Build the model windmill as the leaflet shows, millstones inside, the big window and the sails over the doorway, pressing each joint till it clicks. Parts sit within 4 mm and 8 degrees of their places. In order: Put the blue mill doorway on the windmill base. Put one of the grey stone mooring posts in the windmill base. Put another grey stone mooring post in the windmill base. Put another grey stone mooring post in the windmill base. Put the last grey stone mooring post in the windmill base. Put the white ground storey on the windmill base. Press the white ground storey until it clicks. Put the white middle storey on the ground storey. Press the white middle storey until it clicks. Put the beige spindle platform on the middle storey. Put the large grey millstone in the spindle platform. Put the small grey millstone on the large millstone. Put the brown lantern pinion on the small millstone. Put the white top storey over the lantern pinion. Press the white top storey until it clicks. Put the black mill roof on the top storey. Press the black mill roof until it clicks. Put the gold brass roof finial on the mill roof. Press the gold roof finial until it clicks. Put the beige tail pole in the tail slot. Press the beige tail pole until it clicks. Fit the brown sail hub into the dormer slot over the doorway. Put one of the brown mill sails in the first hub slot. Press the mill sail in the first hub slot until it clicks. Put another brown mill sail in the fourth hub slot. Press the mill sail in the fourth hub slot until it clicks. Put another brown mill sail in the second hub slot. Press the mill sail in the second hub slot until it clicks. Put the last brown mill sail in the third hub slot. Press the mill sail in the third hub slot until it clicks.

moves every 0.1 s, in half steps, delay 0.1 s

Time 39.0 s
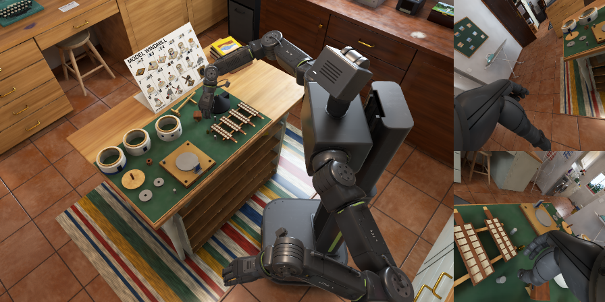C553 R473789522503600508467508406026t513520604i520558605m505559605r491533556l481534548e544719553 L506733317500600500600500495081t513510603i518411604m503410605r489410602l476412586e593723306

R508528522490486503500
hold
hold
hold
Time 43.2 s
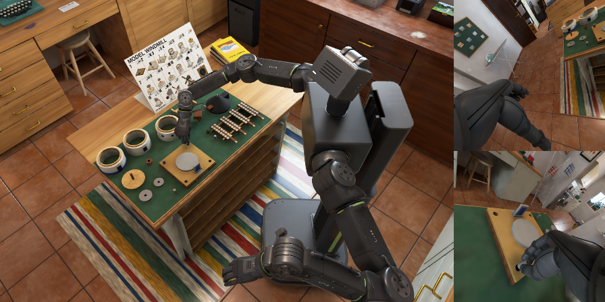C553 R447794485500600500478500403005t513529604i520546605m505547605r492535549l481534544e515728527 L506733317500600500600500495081t513510603i518411604m503410605r489410602l476412586e593723306

hold
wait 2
R496508505500500503500
R495514506499500504500
R496516505
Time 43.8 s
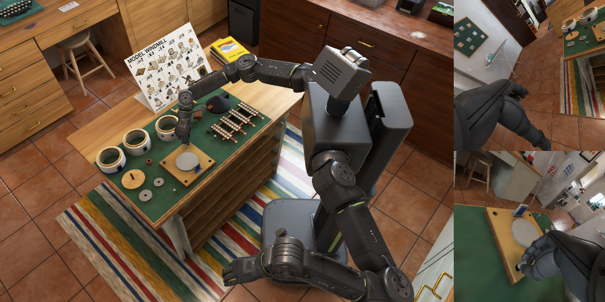C553 R447794485499600500477500403005t513529604i520546605m505547605r492535549l481534544e515728527 L506733317500600500600500495081t513510603i518411604m503410605r489410602l476412586e593723306

R496518505
R496518505e499492502
R496520502e500494500
R496514502502500501500
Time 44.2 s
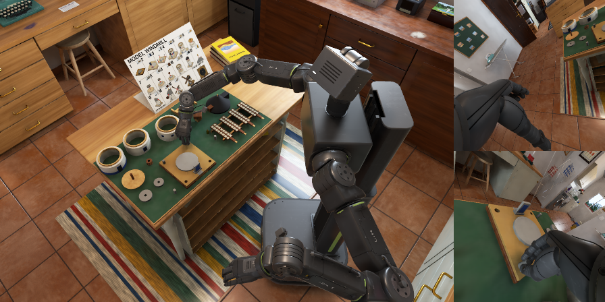C553 R447797486498600500478499403005t513529604i520546605m505547605r492535549l481534544e516729527 L506733317500600500600500495081t513510603i518411604m503410605r489410602l476412586e593723306

R496510502
hold
hold
hold
hold
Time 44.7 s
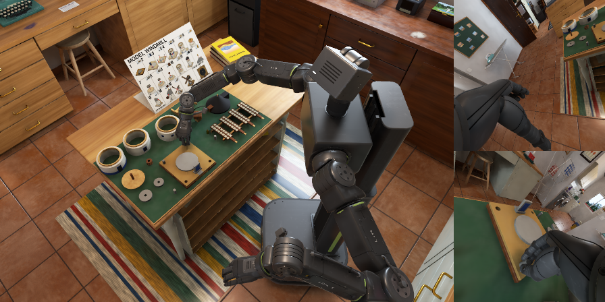C553 R447798486497600500477500403005t513529604i520546605m505547605r492535549l481534544e515729527 L506733317500600500600500495081t513510603i518411604m503410605r489410602l476412586e593723306

hold
Rt500503499i500499499m500498499
R496502502t500501500i500499500m500499500
Rt500499500i500501500m500501500
Rt500498500i500502500m500502500
Rt500498500i500503500m500503500
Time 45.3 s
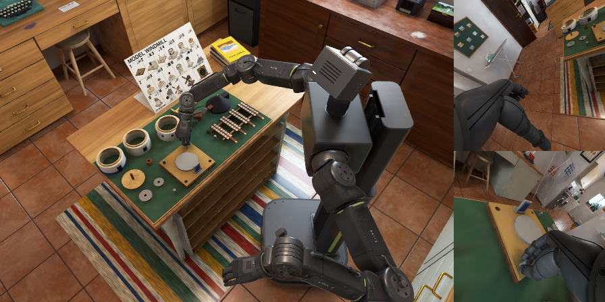C553 R447798485497600500478500403007t513528604i520547605m506548605r492535549l481534544e515729527 L506733317500600500600500495081t513510603i518411604m503410605r489410602l476412586e593723306

Rt500497500i500503500m500503500
Rt500495500i500507500m500506500r500500502l500499502
Rt500497500r500500503l501498503
Rt500498500i500505500m500504500r500500503
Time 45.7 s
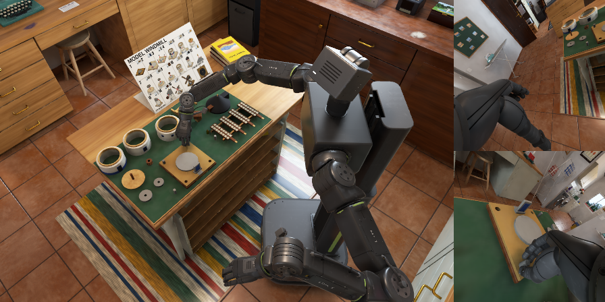C553 R447797485497600500477500403014t513525604i520551605m506552605r492535549l481534544e515729527 L506733317500600500600500495081t513510603i518411604m503410605r489410602l476412586e593723306

R496500505t500498500i500503500m500503500r500500503l501499502
R498478503i500503500
R498452503498502499500i500502500l500500501
R504422501498512499500r500500501l500500501
